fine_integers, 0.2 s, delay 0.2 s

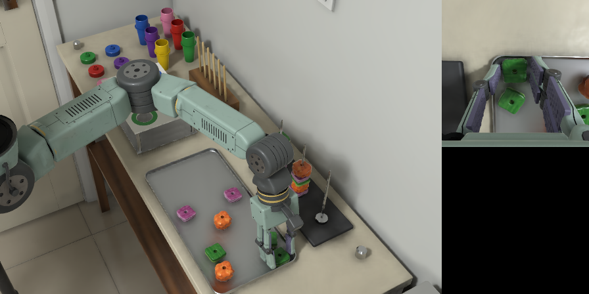R 747 -204 29, 5 -23 -97, -98 -21 0, 44. Base. Camera 421 -857 1049, 21 68 -70, 95 -30 -1
74718,-20373,2856,23107,-18759,2824,4422,0,0,0

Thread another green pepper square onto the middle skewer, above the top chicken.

74719,-20356,2864,23099,-18767,2835,2989,5,10,1
